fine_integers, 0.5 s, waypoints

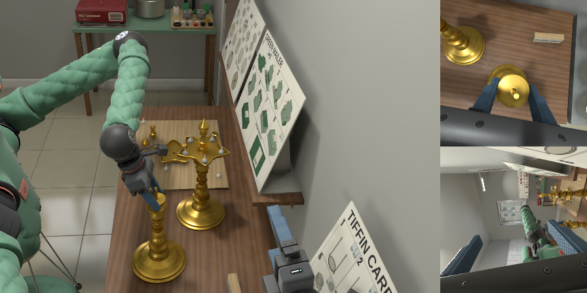R 624 -750 534, 15 99 7, 17 4 -99, 110. L 512 -324 263, 40 -15 -90, -35 -94 0, 48. Camera 338 -1176 1087, 31 74 -59, 94 -34 5
62436,-74991,53377,-15101,-70,-2500,11000,51244,-32437,26305,29481,-5255,6615,4803

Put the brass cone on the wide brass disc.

62444,-75000,53372,-15103,-69,-2493,11000,51292,-32467,26354,29420,-5308,6572,6303
